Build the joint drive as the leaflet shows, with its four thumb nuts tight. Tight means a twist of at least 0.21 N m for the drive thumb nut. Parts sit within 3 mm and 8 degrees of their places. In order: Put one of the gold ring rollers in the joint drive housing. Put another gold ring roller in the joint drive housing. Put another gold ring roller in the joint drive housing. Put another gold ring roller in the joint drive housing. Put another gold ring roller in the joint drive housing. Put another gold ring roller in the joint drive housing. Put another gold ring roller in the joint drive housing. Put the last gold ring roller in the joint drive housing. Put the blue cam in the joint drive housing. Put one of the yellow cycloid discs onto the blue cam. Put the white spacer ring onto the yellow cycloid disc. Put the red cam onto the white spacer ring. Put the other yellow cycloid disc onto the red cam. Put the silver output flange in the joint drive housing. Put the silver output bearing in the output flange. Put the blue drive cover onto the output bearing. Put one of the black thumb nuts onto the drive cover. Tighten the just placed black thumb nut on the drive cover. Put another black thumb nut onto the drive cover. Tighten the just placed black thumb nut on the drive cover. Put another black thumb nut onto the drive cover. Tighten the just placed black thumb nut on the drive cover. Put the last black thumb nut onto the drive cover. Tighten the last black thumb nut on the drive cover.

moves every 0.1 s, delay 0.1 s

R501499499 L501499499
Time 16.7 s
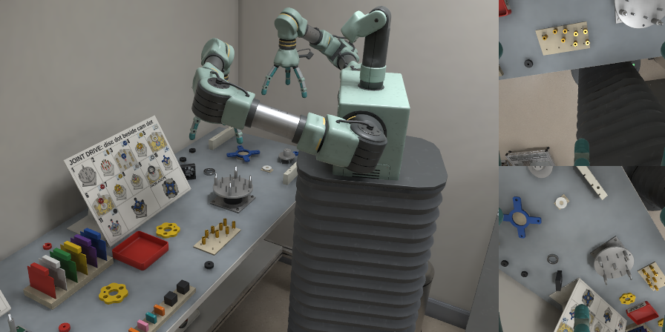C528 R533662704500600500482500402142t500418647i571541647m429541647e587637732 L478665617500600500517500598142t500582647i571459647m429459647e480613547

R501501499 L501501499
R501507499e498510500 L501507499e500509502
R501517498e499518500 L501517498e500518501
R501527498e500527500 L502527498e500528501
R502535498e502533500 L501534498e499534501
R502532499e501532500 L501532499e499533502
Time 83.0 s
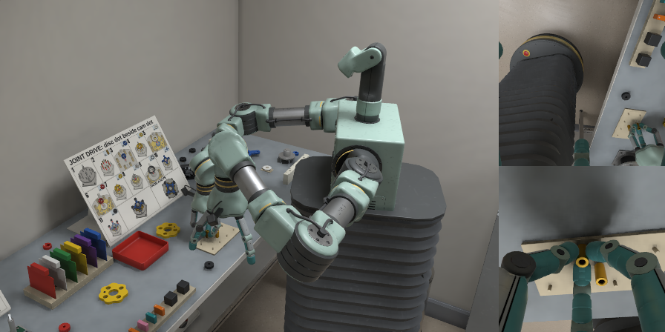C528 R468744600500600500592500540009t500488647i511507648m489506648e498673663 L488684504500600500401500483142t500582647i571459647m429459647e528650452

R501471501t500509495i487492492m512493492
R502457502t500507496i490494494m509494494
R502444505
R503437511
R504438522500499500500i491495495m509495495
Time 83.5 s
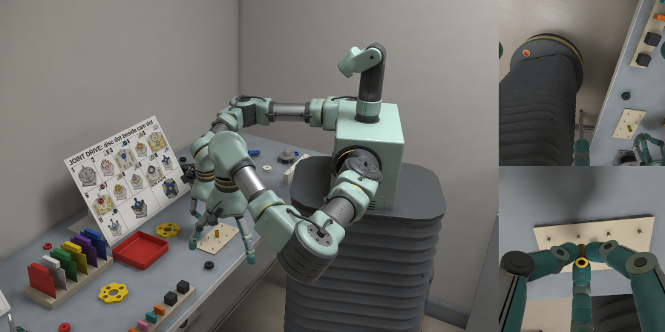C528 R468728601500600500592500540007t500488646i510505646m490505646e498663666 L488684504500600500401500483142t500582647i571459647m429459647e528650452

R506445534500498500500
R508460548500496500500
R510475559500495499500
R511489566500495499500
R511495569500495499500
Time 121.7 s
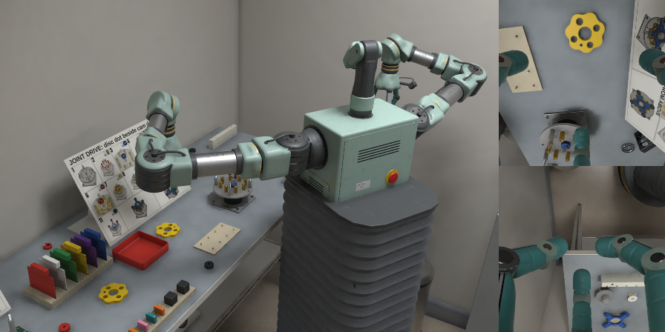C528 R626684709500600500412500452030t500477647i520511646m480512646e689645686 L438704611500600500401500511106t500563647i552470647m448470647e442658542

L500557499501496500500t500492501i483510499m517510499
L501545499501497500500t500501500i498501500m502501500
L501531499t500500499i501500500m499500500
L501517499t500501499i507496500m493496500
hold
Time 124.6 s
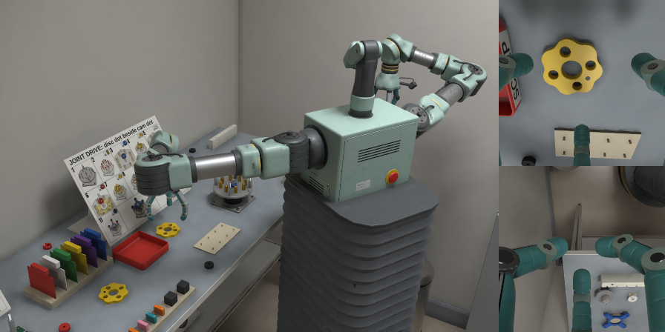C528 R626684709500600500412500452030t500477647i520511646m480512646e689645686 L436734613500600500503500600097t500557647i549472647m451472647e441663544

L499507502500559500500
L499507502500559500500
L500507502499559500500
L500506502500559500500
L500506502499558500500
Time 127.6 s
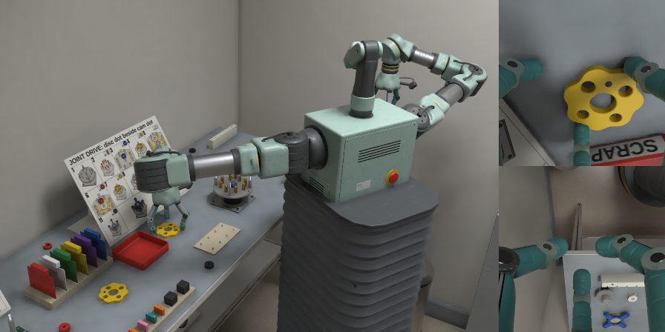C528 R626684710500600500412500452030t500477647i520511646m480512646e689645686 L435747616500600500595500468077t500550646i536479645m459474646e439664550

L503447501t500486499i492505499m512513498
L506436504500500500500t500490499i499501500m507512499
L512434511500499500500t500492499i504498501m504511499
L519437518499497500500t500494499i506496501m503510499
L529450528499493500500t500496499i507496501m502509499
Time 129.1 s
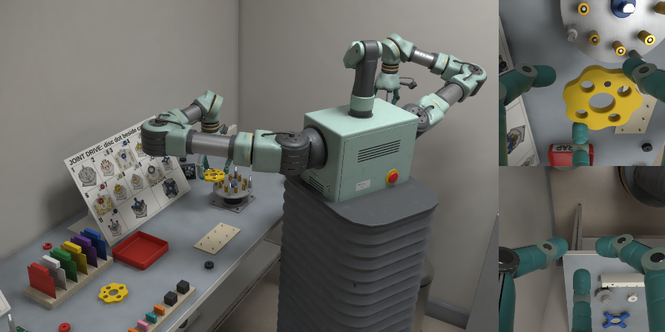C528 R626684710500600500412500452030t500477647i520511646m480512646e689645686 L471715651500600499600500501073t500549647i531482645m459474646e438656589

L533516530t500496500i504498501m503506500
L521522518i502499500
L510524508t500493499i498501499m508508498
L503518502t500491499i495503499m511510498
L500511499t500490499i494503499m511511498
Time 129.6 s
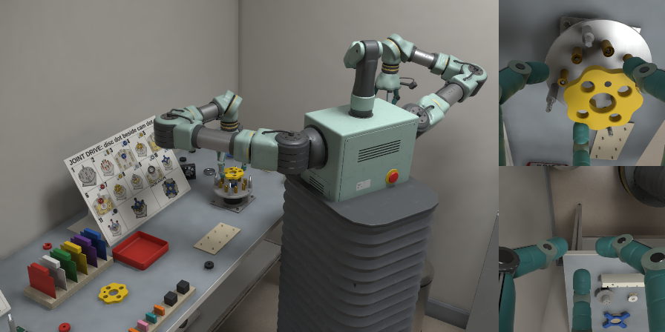C528 R626684710500600500412500452030t500477647i520511646m480512646e689645686 L484722663500600499599500512076t500549647i535480646m458474647e443662607

Li496502500m509511499
Lt500492499i501500500m506509499
Lt500494500i504498501m504508500
Lt500495500i505497501m503507500
Lt500496500i505497501m503506500
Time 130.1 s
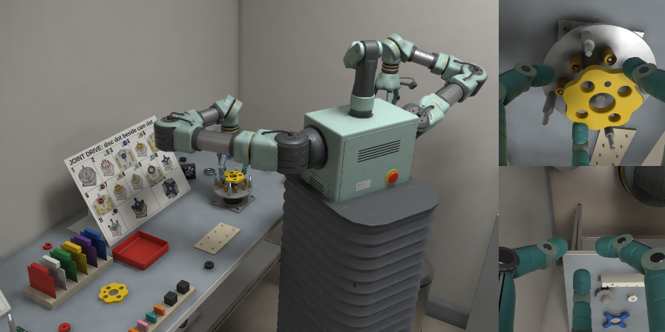C528 R626684710500600500412500452030t500477647i520511646m480512646e689645686 L484724663500600499599500512074t500549647i532482646m459474647e443662607

Lm503505499
Lt500494499i500500499m506507499
L499499498t500491499i495503499m510510498
Lt500490498i493504498m512511498
Lt500491499i495503499m511511498
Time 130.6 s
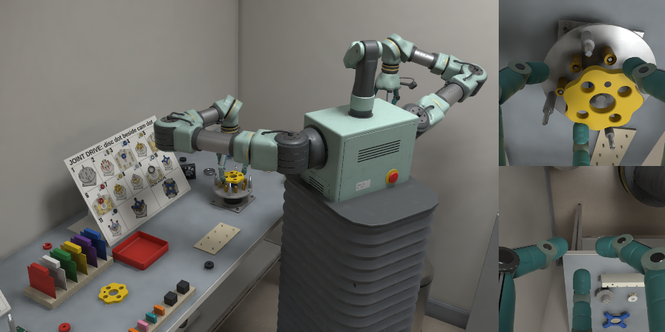C528 R626684710500600500412500452030t500477647i520511646m480512646e689645686 L484724663500600499599500512076t500549647i535480646m458474647e443662607

Lt500492499i499500500m508510499
Lt500494500i503498501m505509499
Lt500495500i505497501m504508500
Lt500497500i506497501m503506500
L501499498m503505500
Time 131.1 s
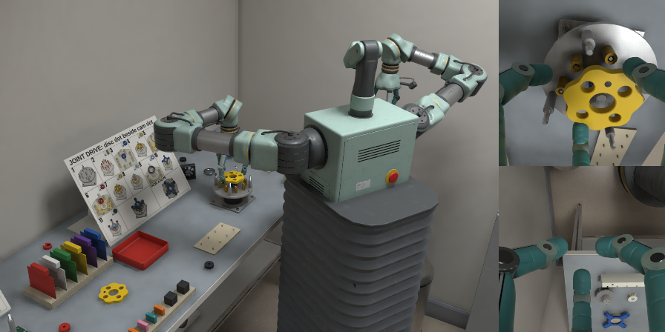C528 R626684710500600500412500452030t500477647i520511646m480512646e689645686 L484724663500600499599500512076t500549647i534481646m458474647e443662606

L502500498501499500500t500495499i501499500m505506499
L502502498t500492499i496502499m509509498
L501504499t500489499i492504499m512511498
L500506499
L500506499t500491499i498502500m509510499
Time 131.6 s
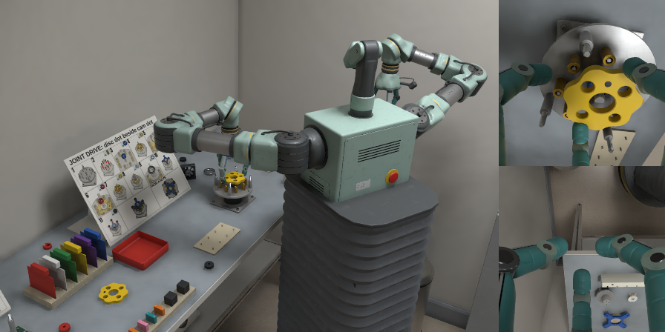C528 R626684710500600500412500452030t500477647i520511646m480512646e689645686 L485726663500600500599500513072t500548647i530482645m459474646e443663606

L500506499t500494499i503499500m505510499
L500506498t500495500i505497501m503509500
L500506498t500496500i505497501m503507500
L500507498t500496500i505497501m503506500
L500506499
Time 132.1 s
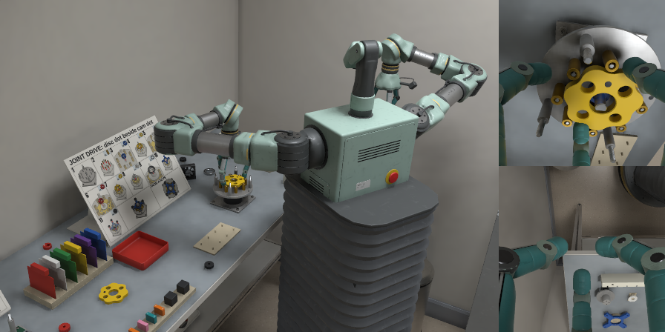C528 R626684710500600500412500452030t500477647i520511646m480512646e689645686 L485728663500600500599500513076t500549647i534480646m457474647e443665606

L500506499t500494499i500500499m506507499
L500506499t500492499i495503499m509509498
L500506499t500490499i493504499m512511498
Lm511511498
Lt500492499i499500500m507510499
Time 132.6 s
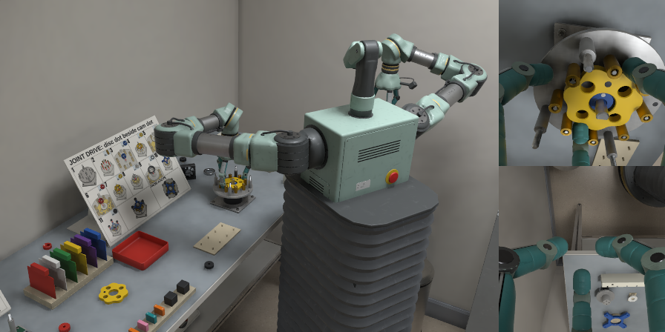C528 R626684710500600500412500452030t500477647i520511646m480512646e689645686 L485731663500600500599500513073t500549647i532482646m459474646e443667606

Lt500494499i503498500m505509499
Lt500495500i505497501m503507500
Lt500496500i505497501m503506500
Lt500496500i504498501m503505500
Lt500498500i501500500m502503500
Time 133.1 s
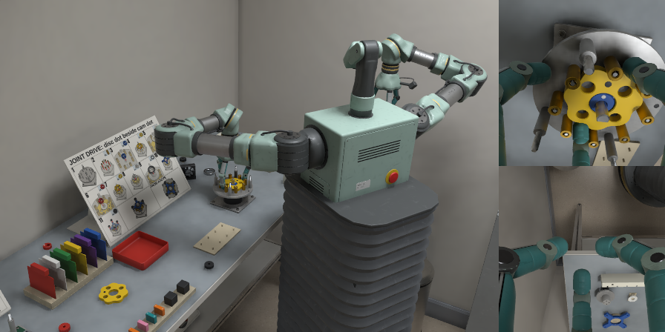C528 R626684710500600500412500452030t500477647i520511646m480512646e689645686 L485732663500600500599500513077t500549647i535479646m458474647e443667606

L499499499t500500499i498501499m501500500
Lt500501500i499501499m499499500
L499499500t500503500i500499500m498499500
L499497500t500504500i503498500m496499500
L500492500t500506500i509495501m495498500
L500487499t500503500i511494501m496499500
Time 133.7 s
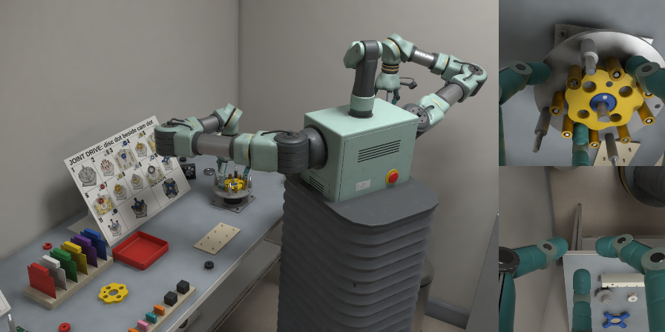C528 R626684710500600500412500452030t500477647i520511646m480512646e689645686 L484732663500600500599500513081t500552647i535479646m456472647e443667606

L500485499t500499500m499501499
L500479499t500498500m500501500
L500471499
L503465503t500499500m501501500
L508465511
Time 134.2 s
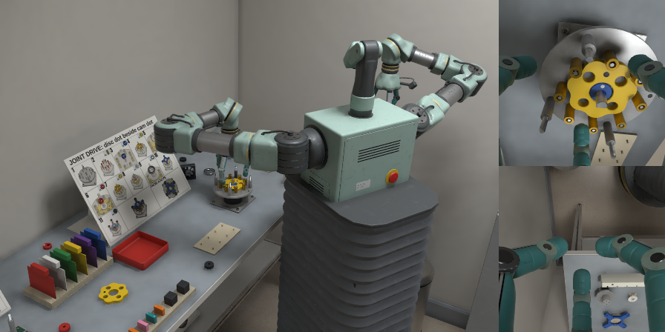C528 R626684710500600500412500452030t500477647i520511646m480512646e689645686 L484725664500600500599500513092t500554647i546473647m453472647e443663606

L516473524t500495500i497502500m504503500
L525483539t500499500i500500499m500501500
L532491550t500496500i495503500m505503500
L537496556t500497500i498502500m503502500
L538498558t500495500i496503500m509505500
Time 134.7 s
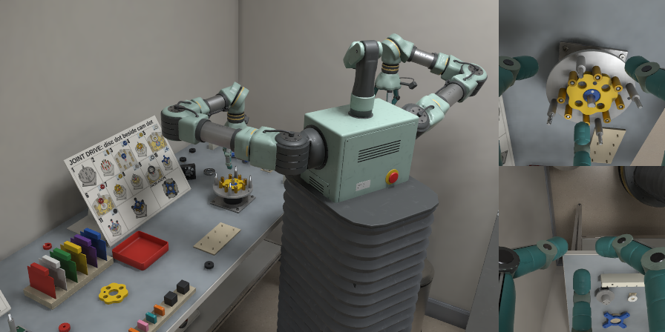C528 R626684710500600500412500452030t500477647i520511646m480512646e689645686 L493715676500600500599500513085t500550647i543475647m456475647e451657623

L539499558t500495500i496502500m504502500
L539499557t500490500i491505500m505503500e547502553
L539499557t500496499i495503499m504502499e552503552
L537503556t500498500i498501500m503502500
L536511554t500495500i496502500m509505500
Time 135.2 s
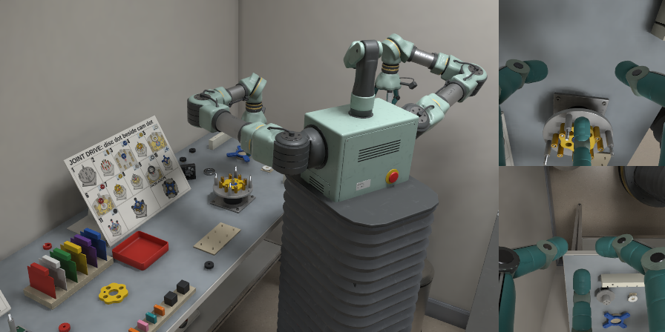C528 R626684710500600500412500452030t500477647i520511646m480512646e689645686 L507715697500600499599500513068t500541646i536479647m463479647e466656640

L530524546m504502500
L523536534t500496499i494503499m505502499
L514539521t500498500i498501500m502501500
L507534510t500496500i496502500m504502500
L502523503i497502501
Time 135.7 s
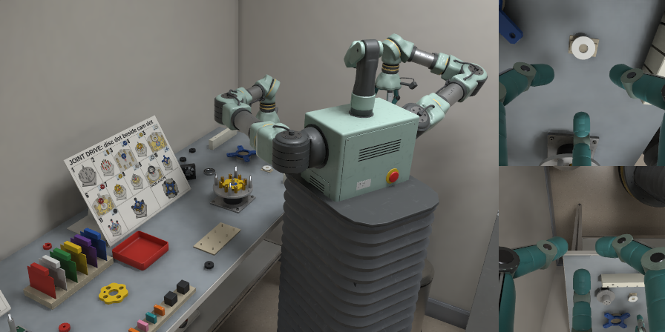C528 R626684710500600500412500452030t500477647i520511646m480512646e689645686 L519725715500600499599500513056t500537646i531482646m470482646e485662653

Lt500496500i496502500m504502500
L500504498500500500500t500496500i496502500
Lt500497499i495503498m504503499
Lt500498500i498501500m500501500
Lt500497499i496503499m504503499
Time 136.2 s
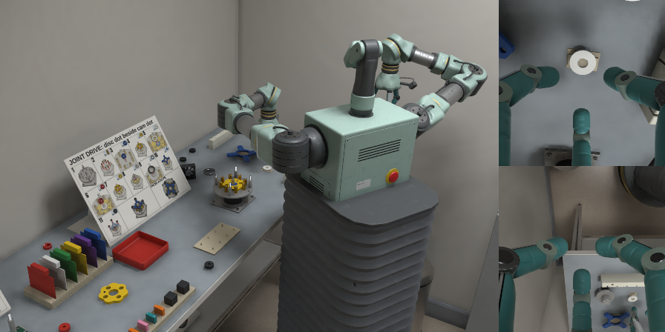C528 R626684710500600500412500452030t500477647i520511646m480512646e689645686 L520731716500600499599500513045t500531646i527484646m474485646e487666654

Lt500502501i501499501m499499501
L500502499501502500500t500498500i496502499m504502499
L500507499501504500500t500501501i502499501m498499501
L501517500501509500500
L501526500500512500500
L502533500500511500500
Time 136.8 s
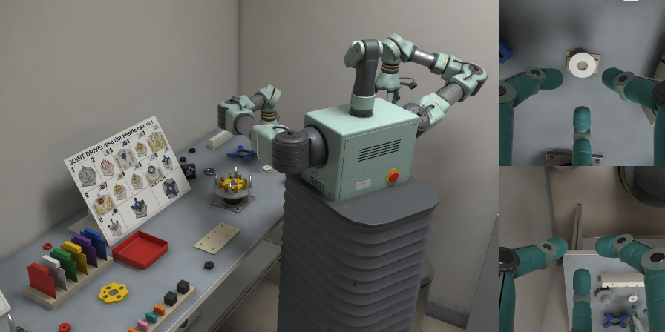C528 R626684710500600500412500452030t500477647i520511646m480512646e689645686 L520734717500600500600500508043t500530647i525485647m475486646e487669654

L501535499500508500500
L501528499
L500520498
L500510499
hold
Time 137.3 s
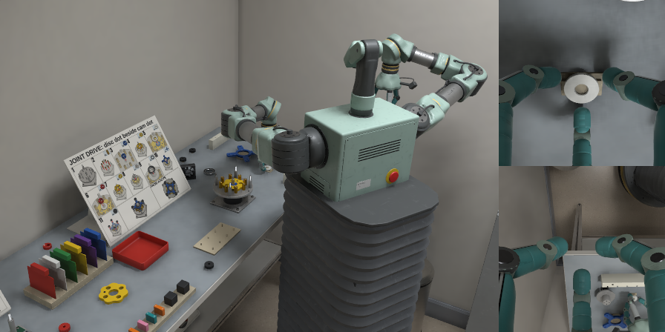C528 R626684710500600500412500452030t500477647i520511646m480512646e689645686 L520746717500600500600500499044t500530647i526485647m474485647e489675654

hold
hold
Lt500496500i496502500m504502500
Lt500495500i495503500
Lt500495500m505502500
Lt500495500i495503500m505502500
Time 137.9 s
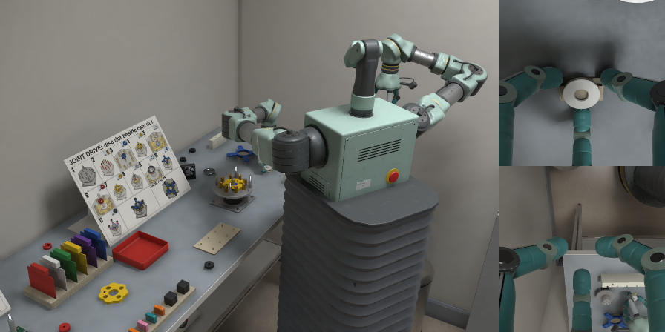C528 R626684710500600500412500452030t500477647i520511646m480512646e689645686 L520747717500600500600500499039t500527647i524486647m477487647e490675654

Lt500495500i495503500m504503500
Lt500495500i499500500m504503500
Lt500498499i495502498m503502498
Lt500496498i492504497m506504497
L499500498m506503497
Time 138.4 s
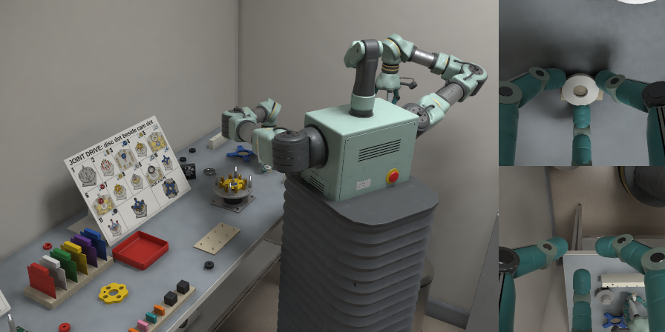C528 R626684710500600500412500452030t500477647i520511646m480512646e689645686 L520747717500600500600500499032t500523647i522487647m480488647e490675654

Li493504497m505503498
hold
L500497497
L500491497
L500478497e500491503
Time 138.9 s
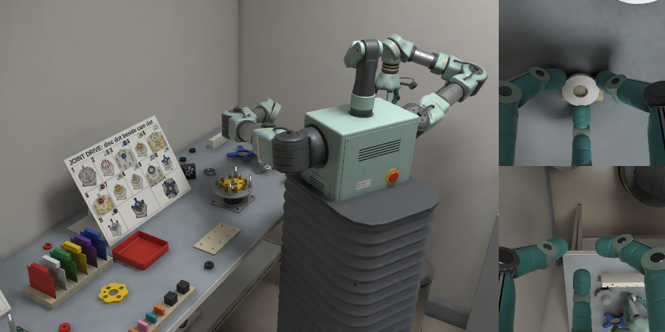C528 R626684710500600500412500452030t500477647i520511646m480512646e689645686 L520747717500600500600500499031t500523647i522488647m481488646e490675654

L500461498e498480503
L498447496i494503498m504502499e493471500
L496437492t500497499e489463498
L492436483i495502499
L486441472500501500500i495502498m504502498
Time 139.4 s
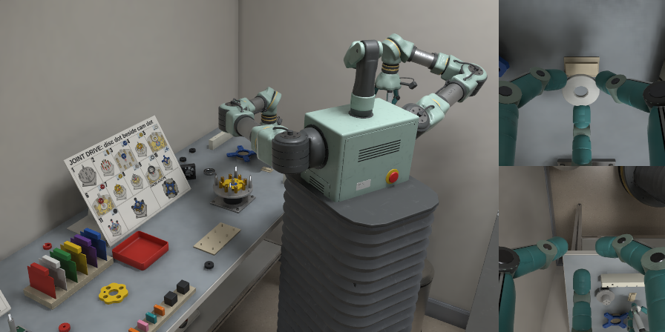C528 R626684710500600500412500452030t500477647i520511646m480512646e689645686 L520730716500600500600500499031t500523647i521488647m480488647e485664653

L479454460500503500500
L473470448499504500500
L469484441499504500500i494503498m505502498
L467493437499504500500t500496498m506503498
L467498436499504500500
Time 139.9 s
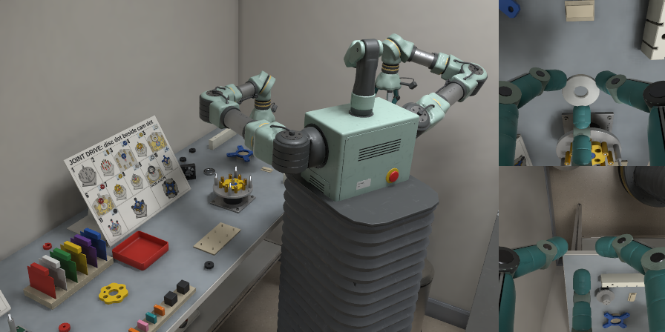C528 R626684710500600500412500452030t500477647i520511646m480512646e689645686 L512716702500600500600500495031t500523647i521488647m480488646e471656644

L467499436499504500500
L467499435499504500500m506502498e459504448
L467499435500504500500
L467500437500504500500
L468502440500504500500
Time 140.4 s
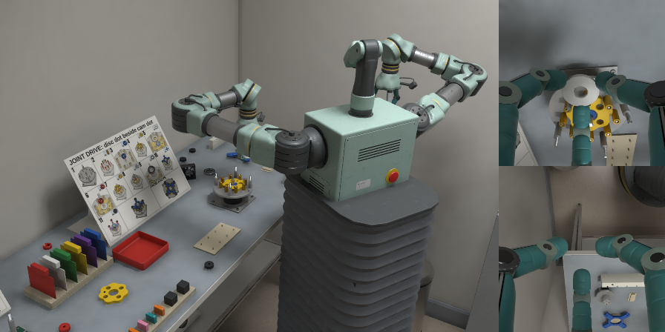C528 R626684710500600500412500452030t500477647i520511646m480512646e689645686 L498715677500600500599500490031t500523646i521488647m481488647e452656623

L473509449499503500500
L481519462t500497499m505502498
L489526478t500498499i495503498m504502498
L495526489
L499519496
